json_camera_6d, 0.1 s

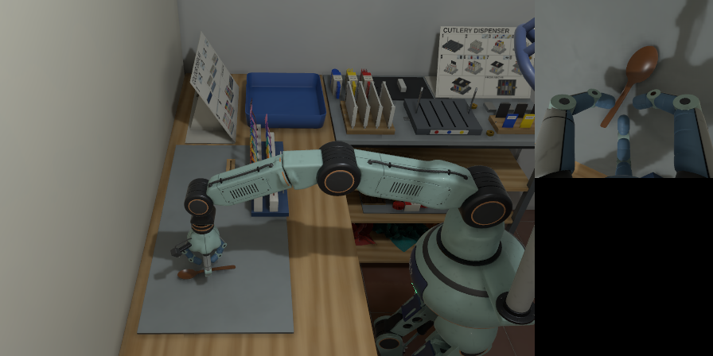R -172 247 1389, -1 79 61, -22 -60 77, 28, tips 0 -22 133, 19 11 132, -19 11 133. Base. Camera 1973, 2 -76 -65
{"arm": {"position": [-0.172, 0.247, 1.389], "rotation": [-0.975, 0.123, -0.182, -0.220, -0.601, 0.769], "gripper": 0.028, "thumb": [0.000, -0.022, 0.133], "index": [0.019, 0.011, 0.132], "middle": [-0.019, 0.011, 0.133]}, "base": [0.000, 0.000, 0.000]}

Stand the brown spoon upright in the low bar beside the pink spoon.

{"arm": {"position": [-0.173, 0.254, 1.394], "rotation": [-0.973, 0.132, -0.192, -0.232, -0.599, 0.766], "gripper": 0.028, "thumb": [0.000, -0.022, 0.133], "index": [0.018, 0.011, 0.132], "middle": [-0.020, 0.012, 0.133]}, "base": [0.000, 0.000, 0.000]}
